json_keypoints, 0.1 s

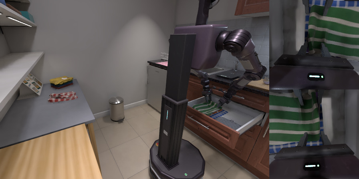R 503 -34 684, 9 36 -93, 100 -1 9, 46. L 502 82 684, 8 -36 -93, -100 2 -9, 46. Base. Camera -788 -621 1356, 44 81 -39, 88 -48 -2
{"right": {"points": [491.9, -77.1, 795.2, 469.8, -33.8, 680.7, 535.2, -34.6, 686.6]}, "left": {"points": [492.7, 124.6, 795.9, 469.3, 82.0, 681.4, 534.6, 81.0, 687.2]}, "base": [0.0, 0.0, 0.000]}

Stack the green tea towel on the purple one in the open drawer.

{"right": {"points": [490.7, -77.2, 795.6, 473.6, -34.2, 680.1, 538.6, -35.0, 688.8]}, "left": {"points": [490.4, 124.5, 794.3, 474.7, 82.3, 678.7, 536.7, 81.3, 687.6]}, "base": [0.1, 0.1, 0.000]}
